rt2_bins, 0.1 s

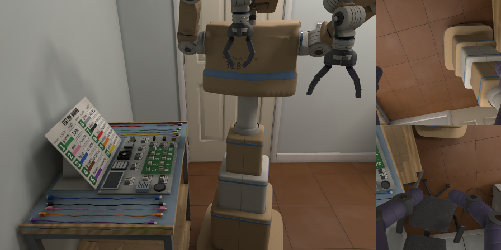R 281 -18 484, 0 0 -100, 0 100 0, 28, tips 0 -26 146, 0 19 146. L 360 305 416, 0 0 -100, 0 -100 0, 126, tips 0 75 146, 0 -74 147. Base. Camera 1364 98 772, -86 -26 -45, -27 96 -5

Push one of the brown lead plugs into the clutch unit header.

0 128 128 128 128 128 128 220 128 129 128 128 128 128 128 128 128 128 128 128 0 128 128 128 128 128 128 128 128 128
